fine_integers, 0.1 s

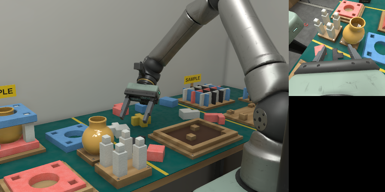R 480 76 113, -36 66 -66, 88 48 0, 71. Base. Camera -258 638 440, 75 -61 -27, -63 -78 2
47955,7618,11275,-12003,-20231,-5419,7100,0,0,0

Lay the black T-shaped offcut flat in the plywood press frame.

48012,7804,10669,-11894,-20230,-5510,7100,4,-19,1
